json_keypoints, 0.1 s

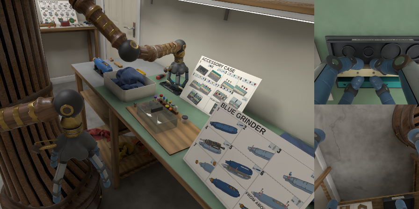R 503 -303 57, 0 0 -100, 0 100 0, 195, tips 0 -110 179, 109 0 179, 0 109 179, -109 0 179. L 613 635 31, 6 8 -99, -98 -16 -7, 24, tips 0 22 178, 22 1 178, -1 -22 178, -23 -1 178. Base. Camera 903 -734 663, -26 83 -50, 94 34 7
{"right": {"points": [503.1, -303.1, 176.8, 502.9, -410.6, 56.6, 502.8, -195.2, 56.9], "thumb": [0.0, -109.6, 178.9], "index": [109.4, 0.0, 179.0], "middle": [0.0, 109.4, 179.0], "ring": [-109.4, 0.0, 179.0]}, "left": {"points": [606.4, 625.6, 150.8, 591.6, 631.7, 29.8, 635.3, 639.0, 33.0], "thumb": [0.0, 22.0, 178.2], "index": [21.7, 0.5, 178.1], "middle": [-1.4, -22.1, 178.3], "ring": [-22.9, -0.9, 177.7]}, "base": [0.0, 0.0, 0.000]}

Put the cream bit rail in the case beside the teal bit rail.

{"right": {"points": [503.0, -303.2, 176.7, 502.9, -410.7, 56.6, 502.9, -195.3, 56.8]}, "left": {"points": [606.7, 626.1, 149.1, 598.9, 633.3, 28.7, 628.0, 638.1, 30.7], "thumb": [-0.5, 14.8, 174.7], "index": [11.7, -5.3, 173.1], "middle": [4.9, -12.6, 173.7], "ring": [-13.7, 5.4, 172.9]}, "base": [0.1, 0.0, 0.000]}
